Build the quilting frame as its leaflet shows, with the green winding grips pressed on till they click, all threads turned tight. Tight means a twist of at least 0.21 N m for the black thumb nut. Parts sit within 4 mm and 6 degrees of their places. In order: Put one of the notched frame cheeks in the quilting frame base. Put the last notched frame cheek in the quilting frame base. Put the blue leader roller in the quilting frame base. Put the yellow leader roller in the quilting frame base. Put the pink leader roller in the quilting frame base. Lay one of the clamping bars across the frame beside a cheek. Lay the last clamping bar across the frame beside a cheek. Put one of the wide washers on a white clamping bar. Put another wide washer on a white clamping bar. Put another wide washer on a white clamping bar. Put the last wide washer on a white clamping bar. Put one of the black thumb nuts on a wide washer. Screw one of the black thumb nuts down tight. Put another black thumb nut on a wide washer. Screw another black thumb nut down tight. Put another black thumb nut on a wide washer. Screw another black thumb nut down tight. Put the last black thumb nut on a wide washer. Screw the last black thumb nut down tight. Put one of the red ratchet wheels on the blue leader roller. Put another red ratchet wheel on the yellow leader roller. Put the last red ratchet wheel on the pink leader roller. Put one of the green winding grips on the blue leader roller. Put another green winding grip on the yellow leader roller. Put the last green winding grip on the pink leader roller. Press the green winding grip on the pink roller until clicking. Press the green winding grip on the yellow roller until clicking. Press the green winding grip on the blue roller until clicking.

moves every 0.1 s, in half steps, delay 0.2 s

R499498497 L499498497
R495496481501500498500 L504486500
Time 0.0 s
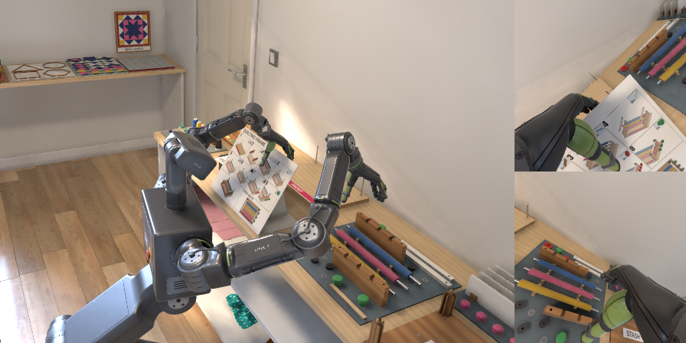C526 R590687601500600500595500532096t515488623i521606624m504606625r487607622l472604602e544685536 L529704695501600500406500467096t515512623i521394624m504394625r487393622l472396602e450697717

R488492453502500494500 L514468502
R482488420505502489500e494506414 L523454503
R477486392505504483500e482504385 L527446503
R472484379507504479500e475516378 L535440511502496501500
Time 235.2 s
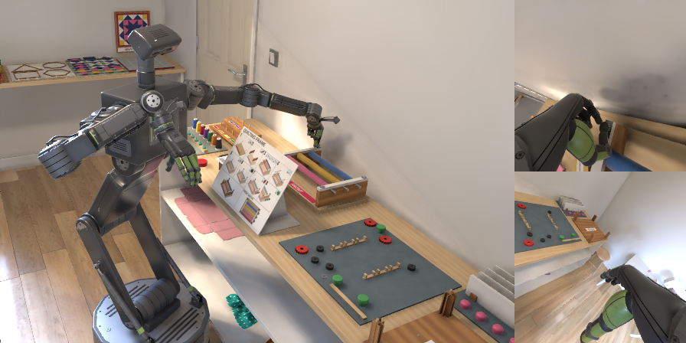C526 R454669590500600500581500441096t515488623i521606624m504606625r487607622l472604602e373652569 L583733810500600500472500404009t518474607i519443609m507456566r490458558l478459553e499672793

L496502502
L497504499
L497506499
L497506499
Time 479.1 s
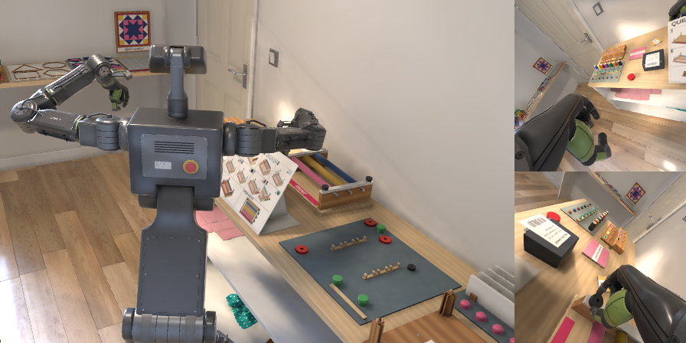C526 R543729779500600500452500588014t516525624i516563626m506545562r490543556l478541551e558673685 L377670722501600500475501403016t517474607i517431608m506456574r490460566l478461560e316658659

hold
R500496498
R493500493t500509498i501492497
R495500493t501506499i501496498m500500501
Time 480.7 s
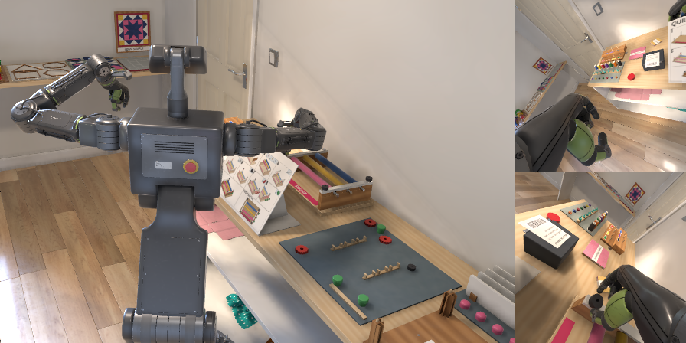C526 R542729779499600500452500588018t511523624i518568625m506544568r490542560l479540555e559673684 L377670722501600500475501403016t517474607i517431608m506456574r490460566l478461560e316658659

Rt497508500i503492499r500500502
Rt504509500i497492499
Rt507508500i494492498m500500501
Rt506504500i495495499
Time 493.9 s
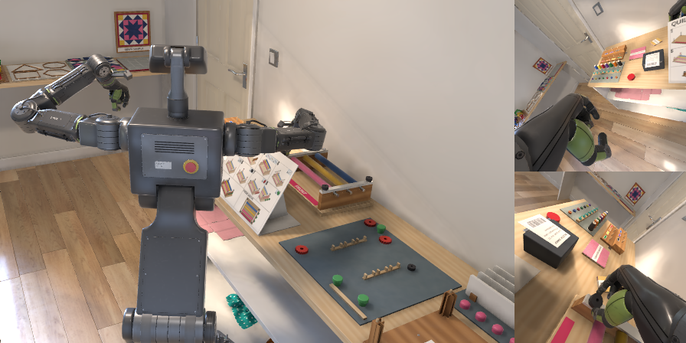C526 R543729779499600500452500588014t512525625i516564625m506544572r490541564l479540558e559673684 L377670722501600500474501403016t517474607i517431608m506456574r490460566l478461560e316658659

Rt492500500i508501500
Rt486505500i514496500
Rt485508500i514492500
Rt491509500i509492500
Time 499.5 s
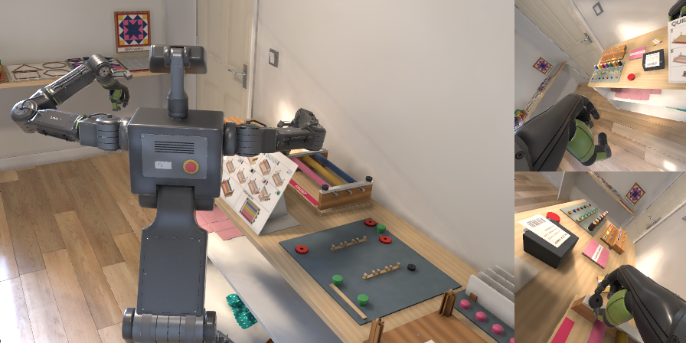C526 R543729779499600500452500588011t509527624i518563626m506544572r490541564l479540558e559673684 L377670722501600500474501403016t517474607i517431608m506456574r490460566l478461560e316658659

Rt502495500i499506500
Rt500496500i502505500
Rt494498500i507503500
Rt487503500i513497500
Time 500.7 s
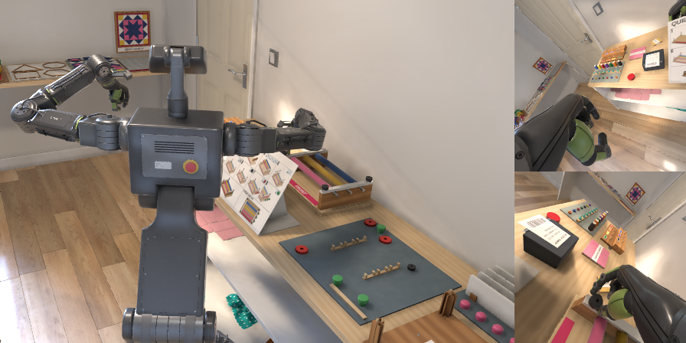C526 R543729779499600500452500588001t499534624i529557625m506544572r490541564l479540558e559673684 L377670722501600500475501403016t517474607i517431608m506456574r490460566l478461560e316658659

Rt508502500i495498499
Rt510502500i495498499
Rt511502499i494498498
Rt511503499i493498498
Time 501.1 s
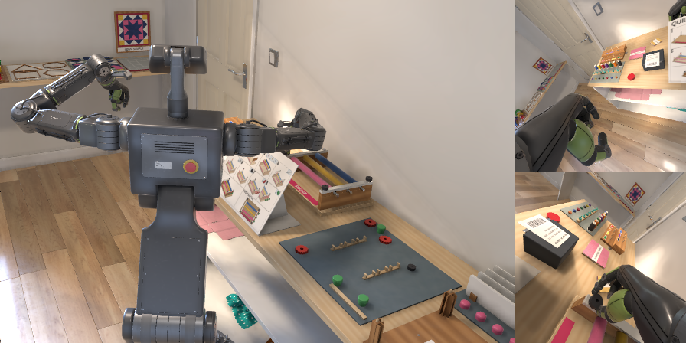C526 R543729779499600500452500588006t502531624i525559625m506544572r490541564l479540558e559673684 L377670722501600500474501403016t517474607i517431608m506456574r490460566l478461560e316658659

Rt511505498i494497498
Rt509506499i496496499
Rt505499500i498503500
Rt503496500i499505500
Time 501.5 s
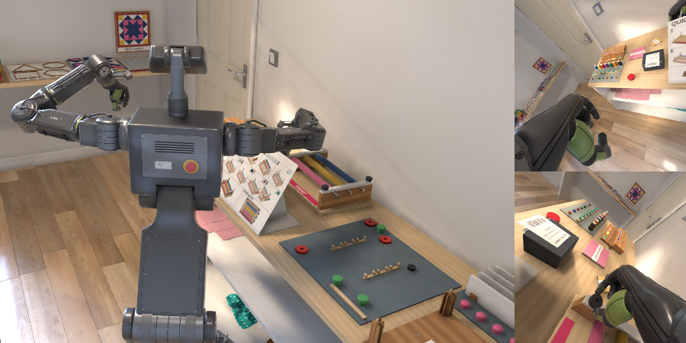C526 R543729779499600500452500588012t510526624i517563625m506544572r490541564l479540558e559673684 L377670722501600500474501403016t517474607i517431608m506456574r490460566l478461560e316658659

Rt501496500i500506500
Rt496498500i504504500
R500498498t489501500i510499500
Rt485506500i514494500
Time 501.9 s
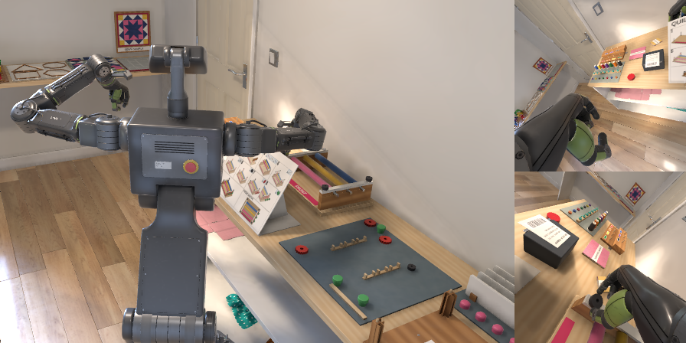C526 R543729779499600500452500588017t513523624i516567625m506544572r490541564l479540558e559673684 L377670722501600500475501403016t517474607i517431608m506456574r490460566l478461560e316658659

Rt486508500i513492500
Rt494509500i506492500
Rt502509499i499492499
Rt507509500i495491499
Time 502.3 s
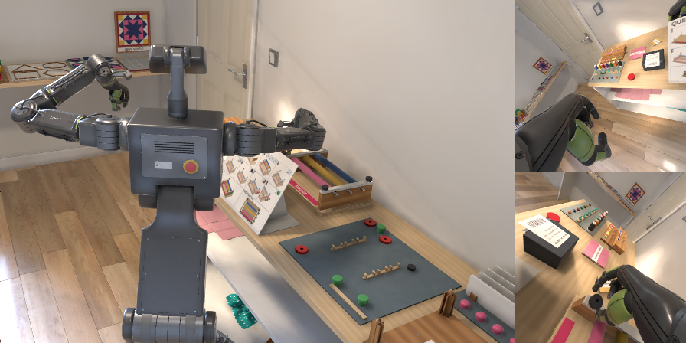C526 R543729779499600500452500588010t497528625i532562625m506544572r490541564l479540558e559673684 L377670722501600500475501403016t517474607i517431608m506456574r490460566l478461560e316658659

Rt507505500i495494499
Rt506503500
Rt507502500i496497499
Rt508502499i495498498
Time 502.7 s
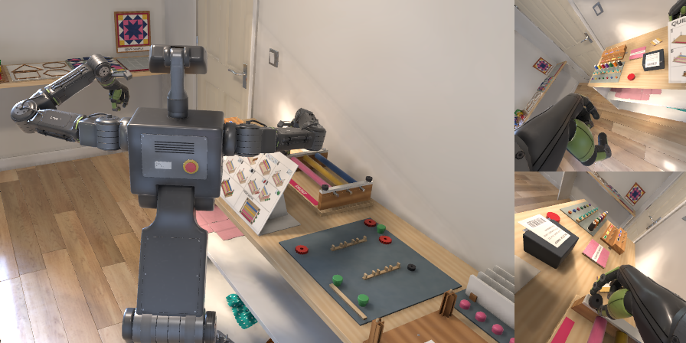C526 R543729779499600500452500588002t500534625i529557625m506544572r490541564l479540558e559673684 L377670722501600500475501403016t517474607i517431608m506456574r490460566l478461560e316658659

Rt509502499i494499498
Rt510502499i493498498
Rt511503499i494498498
Rt511505499i494497499
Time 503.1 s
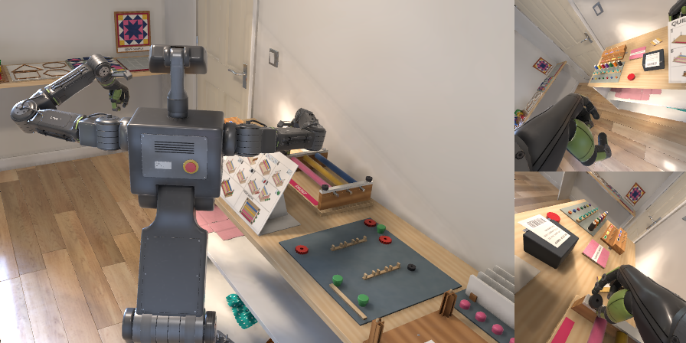C526 R543729779499600500452500588007t503530624i524560625m506544572r490541564l479540558e559673684 L377670722501600500474501403016t517474607i517431608m506456574r490460566l478461560e316658659

Rt510506499i495496499
Rt506500500i496502500
Rt503497500i498504500
Rt502496500i500506500
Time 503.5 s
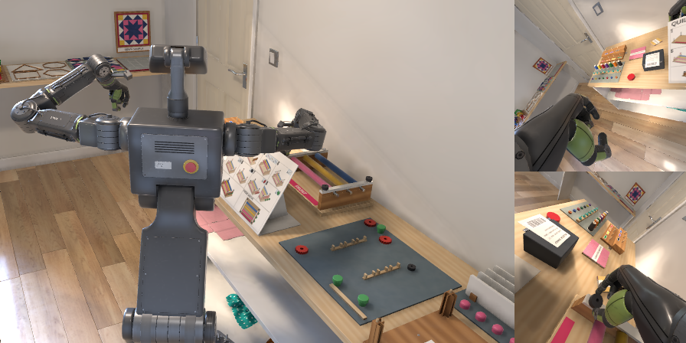C526 R543729779499600500452500588012t511526625i516563625m506544572r490541564l479540558e559673684 L377670722501600500474501403016t517474607i517431608m506456574r490460566l478461560e316658659

Rt498497500i502504500
Rt492500500i508501500
Rt486504500i513496500
Rt485508500i514492500
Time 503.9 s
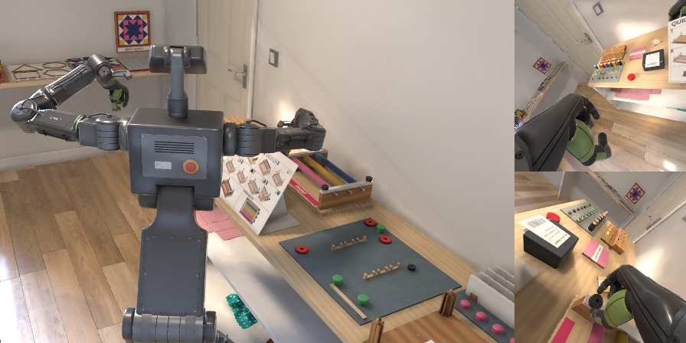C526 R543729779499600500452500588019t512522625i517568625m506544572r490541564l479540558e559673684 L377670722501600500475501403016t517474607i517431608m506456574r490460566l478461560e316658659

Rt491509500i509492500
Rt499509499i502492499
Rt505509499i496492498
Rt507508499i494492498
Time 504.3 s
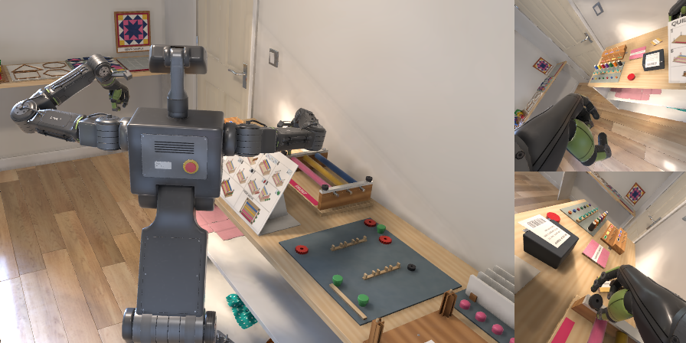C526 R543729779499600500452500588008t497530625i532561625m506544572r490541564l479540558e559673684 L377670722501600500475501403016t517474607i517431608m506456574r490460566l478461560e316658659

Rt507504500i496496499
Rt506502500i496497499
Rt508502500i496497499
Rt509502500i495498499
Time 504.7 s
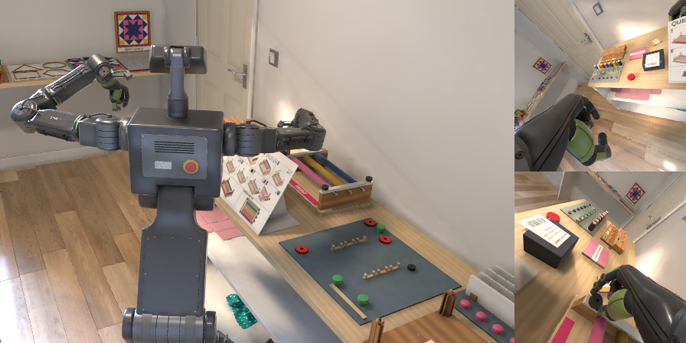C526 R543729779499600500452500588002t500534624i528557625m506544572r490541564l479540558e559673684 L377670722501600500475501403016t517474607i517431608m506456574r490460566l478461560e316658659

Rt510502499i494498498
Rt511503499i493498498
Rt511504499i493497499
Rt510506499i494496499
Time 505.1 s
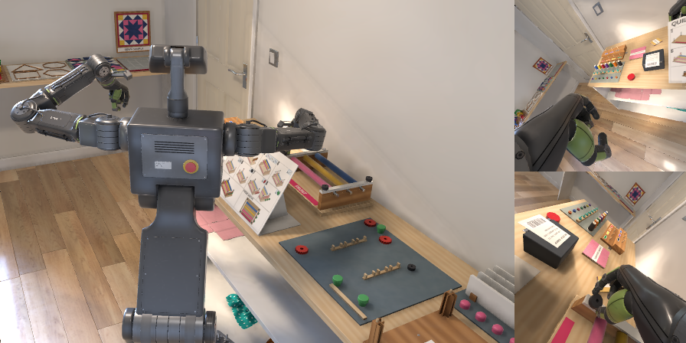C526 R543729779499600500452500588008t504529624i523561625m506544572r490541564l479540558e559673684 L377670722501600500474501403016t517474607i517431608m506456574r490460566l478461560e316658659

Rt509507499
Rt505499500i498503500
Rt503496500i499506500
Rt501496500i501505500
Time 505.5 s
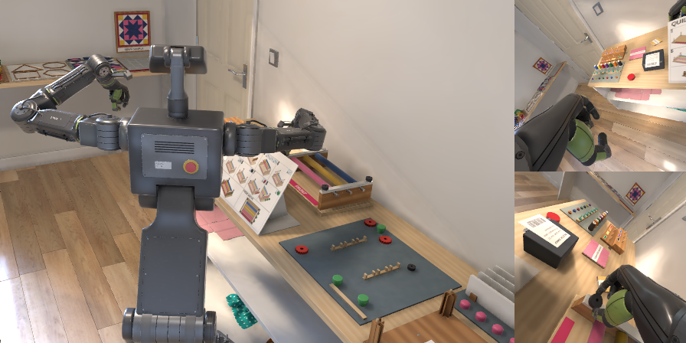C526 R543729779499600500452500588013t511526625i516563625m506544572r490541564l479540558e559673684 L377670722501600500474501403016t517474607i517431608m506456574r490460566l478461560e316658659

Rt495498500i506503500
Rt488503500i512498500
Rt485507500i515493500
Rt488509500i511491500
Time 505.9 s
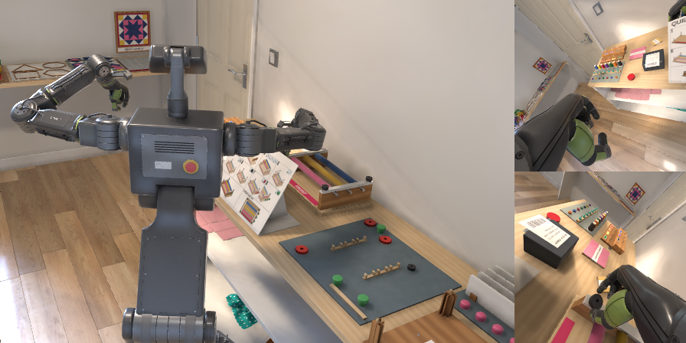C526 R542729779499600500452500588019t510522625i519568626m506544572r490541564l479540558e559673684 L377670722501600500475501403016t517474607i517431608m506456574r490460566l478461560e316658659

Rt496509499i504492499
Rt503509499i497492498
Rt507509499i495492498
Rt507505500i495495499
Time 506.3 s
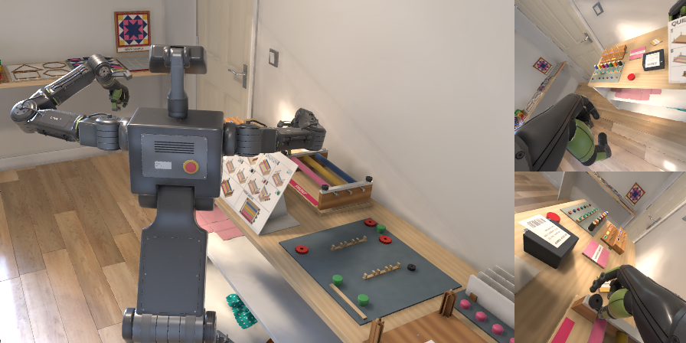C526 R543729779499600500452500588005t497532625i532559625m506544572r490541564l479540558e559673684 L377670722501600500475501403016t517474607i517431608m506456574r490460566l478461560e316658659

Rt507503500i496496499
Rt507503500i495497499
Rt509502500i495498499
Rt510502499i494498498
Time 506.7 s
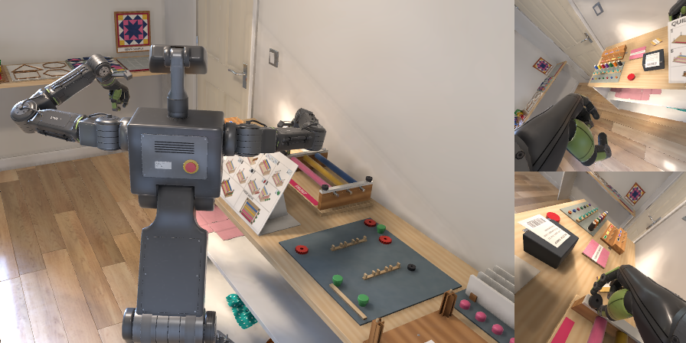C526 R543729779499600500452500588003t500533624i528558625m506544572r490541564l479540558e559673684 L377670722501600500475501403016t517474607i517431608m506456574r490460566l478461560e316658659

Rt511503499i494498498
Rt511504499i493497498
Rt511505499i494496498
Rt510506499
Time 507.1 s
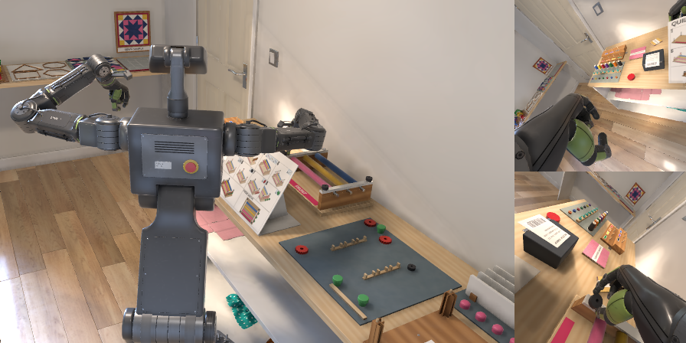C526 R543729779499600500452500588010t505528624i522562625m506544572r490541564l479540558e559673684 L377670723501600500474501403016t517474607i517431608m506456574r490460566l478461560e316658659

Rt505499500i497502500
Rt504496500i499504500
Rt502495500i499505500
Rt498497500i503504500
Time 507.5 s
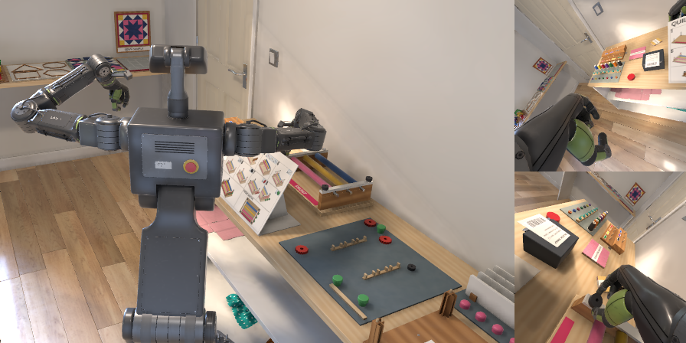C526 R543729779499600500452500588013t511526625i516564625m506544572r490541564l479540558e559673684 L377670722501600500474501403016t517474607i517431608m506456574r490460566l478461560e316658659

Rt491501500i509500500
Rt485506500i514495500
Rt486509500i514492500
R500498498t492509500i507492500
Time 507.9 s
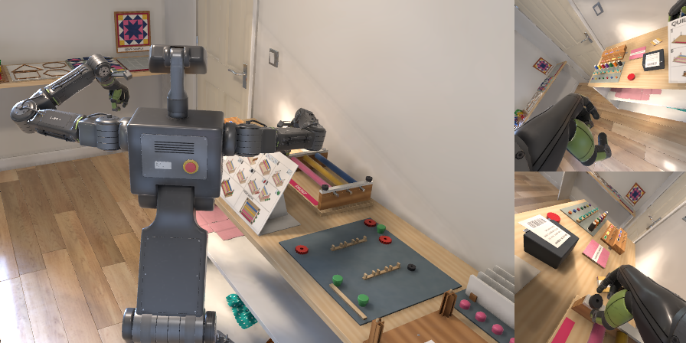C526 R542729779499600500452500588018t507523625i522568625m506544572r490541564l479540558e559673684 L377670722501600500475501403016t517474607i517431608m506456574r490460566l478461560e316658659

Rt500509499i500492499
Rt506509500i495491499
Rt507507500i495492499
Rt507503500i496495499
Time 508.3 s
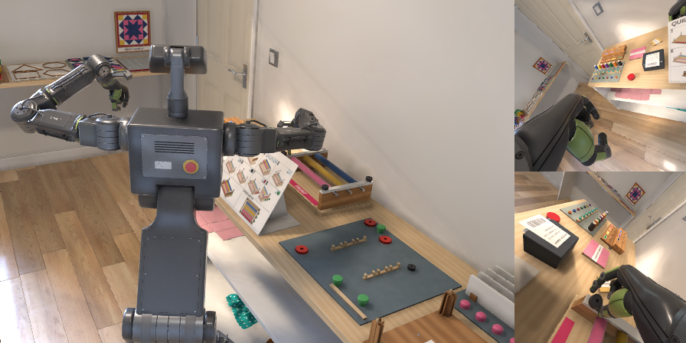C526 R543729779499600500452500588005t497532625i531559625m506544572r490541564l479540558e559673684 L377670722501600500475501403016t517474607i517431608m506456574r490460566l478461560e316658659

Rt508502500i496496498
Rt509502500i495497498
Rt510502500i494498498
Rt510502499i493498498
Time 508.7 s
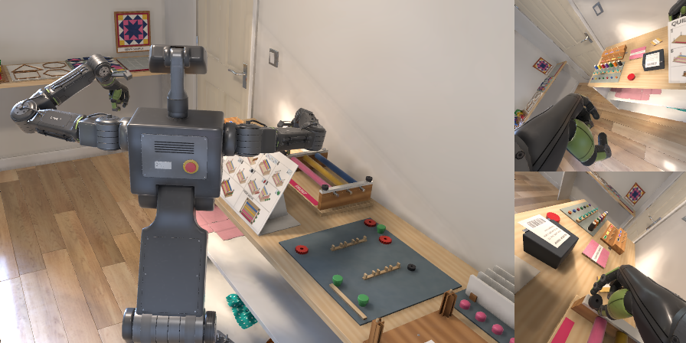C526 R543729779499600500452500588003t499533624i528558626m506544572r490541564l479540558e559673684 L377670722501600500475501403016t517474607i517431608m506456574r490460566l478461560e316658659

Rt511503499i493497498
Rt511504498i494496498
Rt510505499i495495499
hold
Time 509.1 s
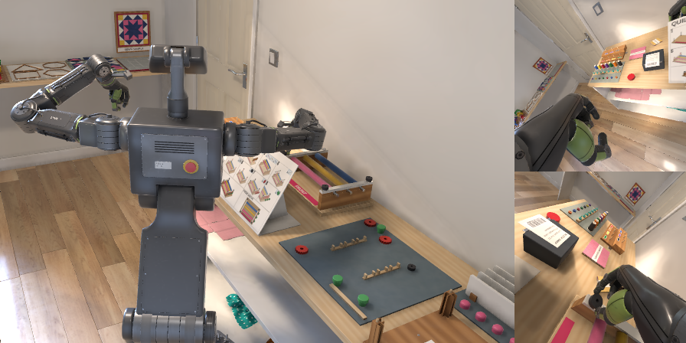C526 R543729779499600500452500588010t506528624i520563625m506544572r490541564l479540558e559673684 L377670722501600500474501403016t517474607i517431608m506456574r490460566l478461560e316658659

Rt504497500i498503500
Rt502495500i499506500
Rt500495500i501505500
R498498498t494499500i507502500
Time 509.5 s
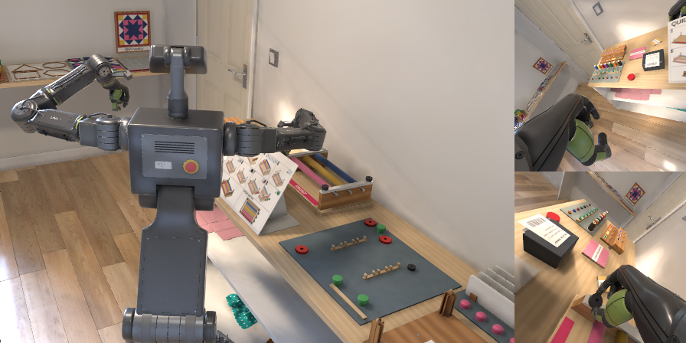C526 R543729779499600500452500588014t512525625i516565626m506544572r490541564l479540558e559673684 L377670722501600500474501403016t517474607i517431608m506456574r490460566l478461560e316658659

Rt487503500i513497500
Rt485508500i515493500
Rt489509500i510492500
Rt497509500i503492499
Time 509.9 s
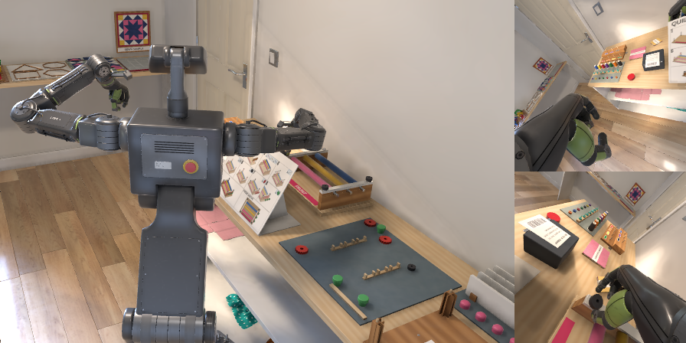C526 R542729779499600500452500588017t504524625i525567626m506544572r490541564l479540558e559673684 L377670722501600500475501403016t517474607i517431608m506456574r490460566l478461560e316658659

Rt504509499i496492498
Rt507508499i494492498
Rt507504500
Ri497497499
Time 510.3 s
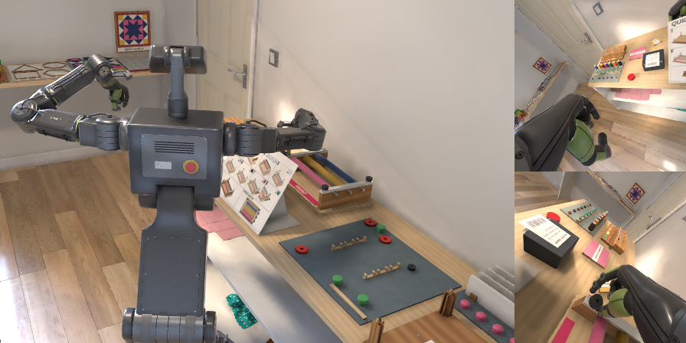C526 R543730779500600500452500588002t499534625i530557625m506544572r490541564l479540558e559673684 L377670722501600500475501403016t517474607i517431608m506456574r490460566l478461560e316658659

Rt507502500i496497499
Rt509502500i495498499
Rt510502499i494498498
Rt511502499i494498498
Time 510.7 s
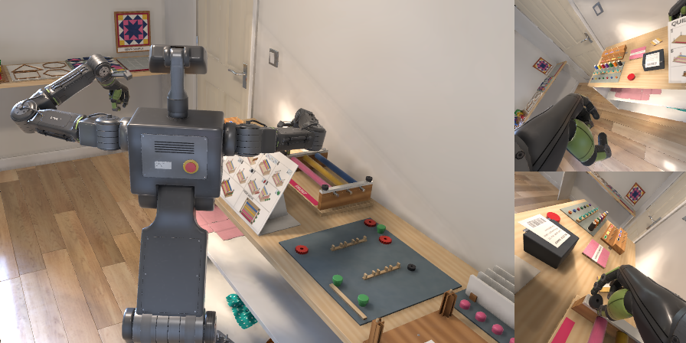C526 R543729779499600500452500588003t500533625i527558625m506544572r490541564l479540558e559673684 L377670722501600500475501403016t517474607i517431608m506456574r490460566l478461560e316658659

Rt511504498i493497498
Rt510505499i494497499
Rt509506499
Rt504499500i497503500
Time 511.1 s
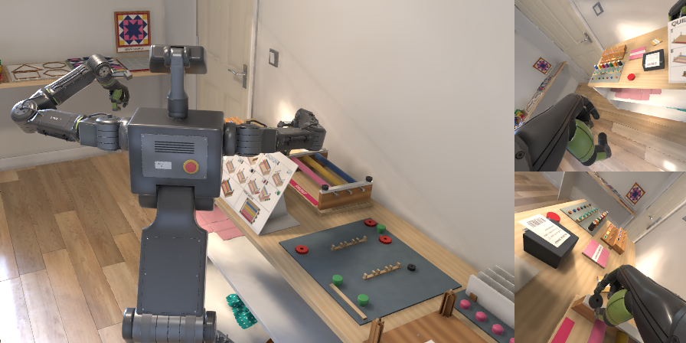C526 R543730779499600500452500588011t508527624i519562625m506544572r490541564l479540558e559673684 L377670723501600500474501403016t517474607i517431608m506456574r490460566l478461560e316658659

Rt503496500i499505500
Rt501495500i499506500
Rt496497500i504504500
Rt489501500i510499500
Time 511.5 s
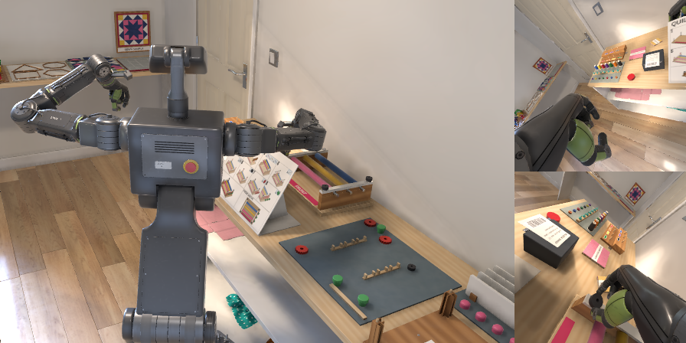C526 R543729779499600500452500588016t513524625i516566625m506544572r490541564l479540558e559673684 L377670722501600500475501403016t517474607i517431608m506456574r490460566l478461560e316658659

Rt485506500i515494500
Rt487509500i513492500
Rt494509500i506492500
Rt502509499i499492499
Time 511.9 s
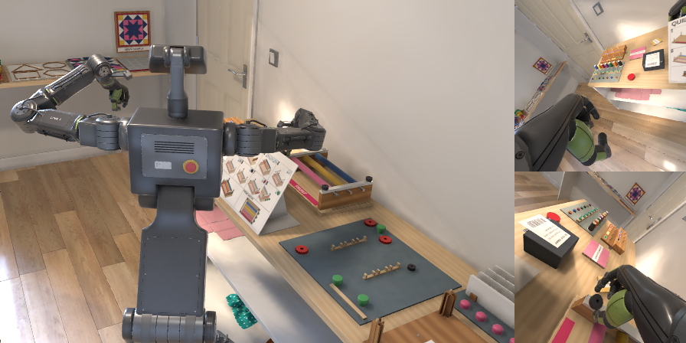C526 R542729779499600500452500588015t501525625i528565625m506544572r490541564l479540558e559673684 L377670722501600500475501403016t517474607i517431608m506456574r490460566l478461560e316658659

Rt507509499i495491498
Rt507505500i495494499
Rt506503500
Rt507502500i496497499
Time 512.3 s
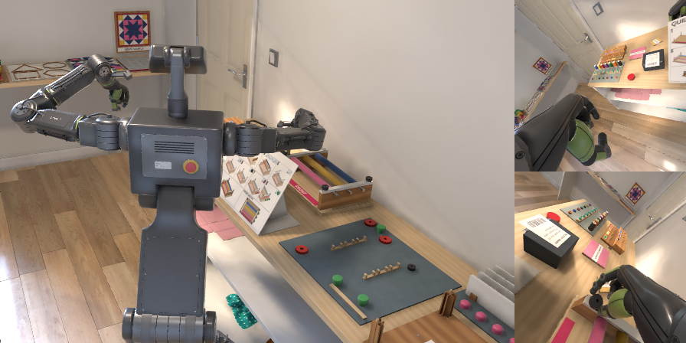C526 R543729779500600500452500588001t499534624i530556625m506544572r490541564l479540558e559673684 L377670722501600500475501403016t517474607i517431608m506456574r490460566l478461560e316658659

Rt508502500i495498499
Rt509502499i494499498
Rt510502499i493499498
Rt511503499i494498498
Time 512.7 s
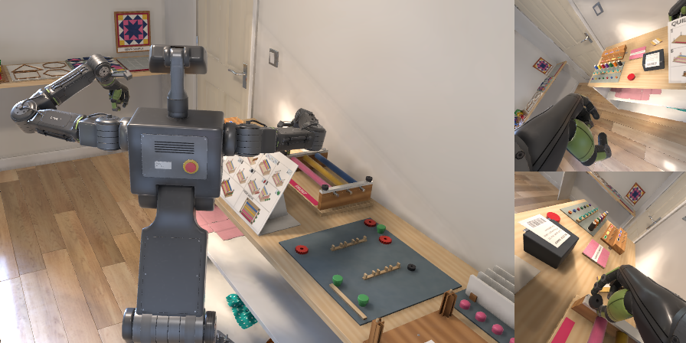C526 R543729779499600500452500588005t502531624i526558626m506544572r490541564l479540558e559673684 L377670722501600500474501403016t517474607i517431608m506456574r490460566l478461560e316658659

Rt511505499i494497499
Rt510506499i495496499
Rt506500500i496502500
Rt503497500i498504500
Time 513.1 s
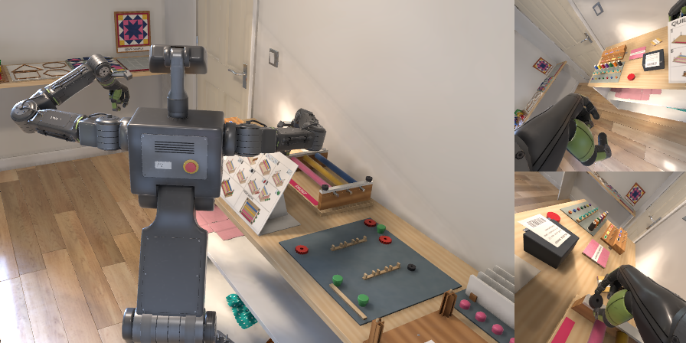C526 R543730779499600500452500588012t509526625i518563625m506544572r490541564l479540558e559673684 L377670722501600500474501403016t517474607i517431608m506456574r490460566l478461560e316658659

Rt502496500i500506500
Rt498497500i502504500
Rt492500500i508501500
Rt486504500i513496500
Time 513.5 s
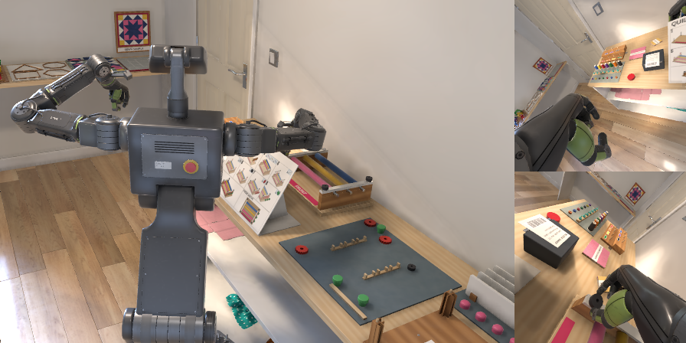C526 R542729779499600500452500588018t513523625i516567625m506544572r490541564l479540558e559673684 L377670722501600500475501403016t517474607i517431608m506456574r490460566l478461560e316658659

Rt485508500i514492500
Rt491509500i509492500
Rt499509499i502492499
Rt505509499i496492498
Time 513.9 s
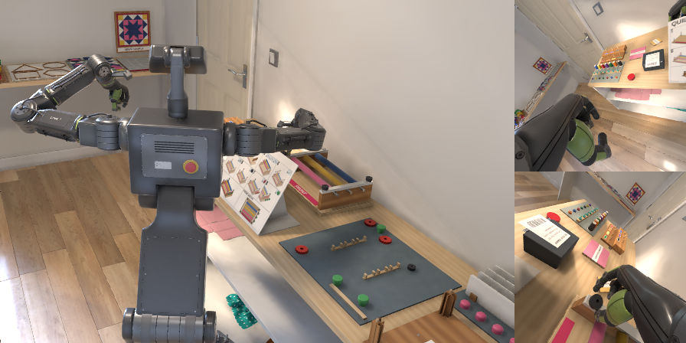C526 R542729779499600500452500588012t498527625i530563626m506544572r490541564l479540558e559673684 L377670722501600500475501403016t517474607i517431608m506456574r490460566l478461560e316658659

Rt507508499i495492498
Rt507504500i496496499
Rt506503500i496497499
Rt507502500i495498499
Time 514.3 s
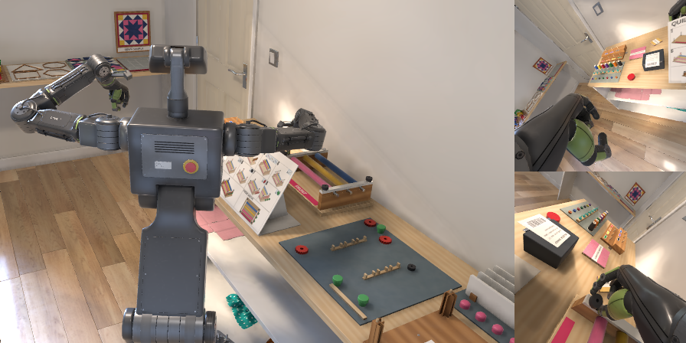C526 R543730779499600500452500588001t499534624i529556625m506544572r490541564l479540558e559673684 L377670722501600500475501403016t517474607i517431608m506456574r490460566l478461560e316658659

Rt509502500i495498499
Rt510502499i494498498
Rt511503499i493498498
Rt511504499i493497499
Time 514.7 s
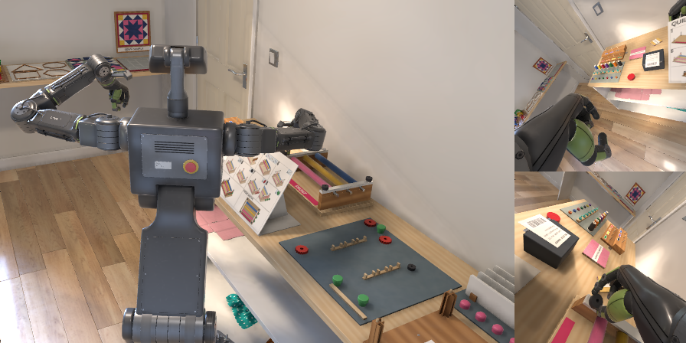C526 R543729779499600500452500588006t502530624i525559625m506544572r490541564l479540558e559673684 L377670722501600500475501403016t517474607i517431608m506456574r490460566l478461560e316658659

Rt511506499i495496499
Ri497495499
Rt505499500i498503500
Rt503496500i499506500
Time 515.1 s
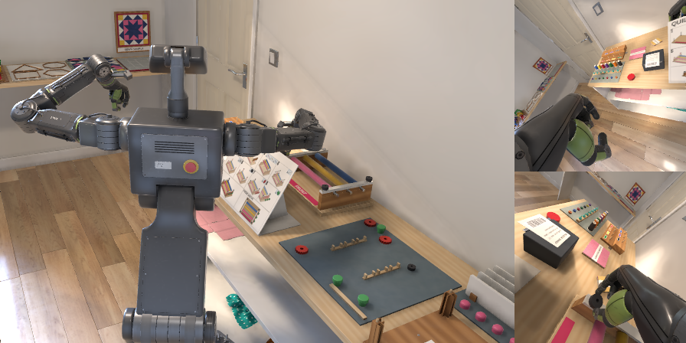C526 R543730779499600500452500588012t510526625i517563626m506544572r490541564l479540558e559673684 L377670722501600500474501403016t517474607i517431608m506456574r490460566l478461560e316658659

Rt501496500i500506500
Rt495499500i505503500
R500498498t488503500i511498500
Rt485507500i515493500
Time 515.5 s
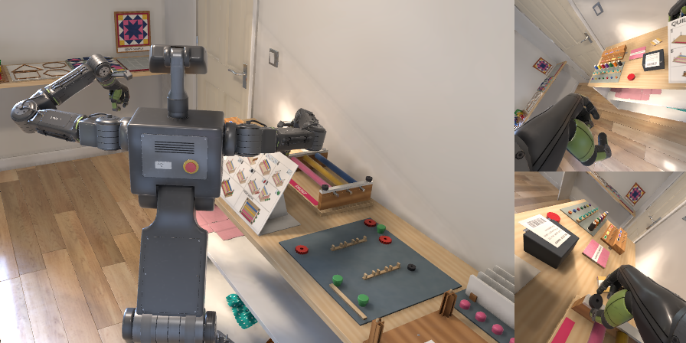C526 R542729779499600500452500588019t513522625i516568626m506544572r490541564l479540558e559673684 L377670722501600500475501403016t517474607i517431608m506456574r490460566l478461560e316658659

Rt488509499i511491499
Rt496509499i505492499
Rt503509500i498492499
Rt507508500i495492499
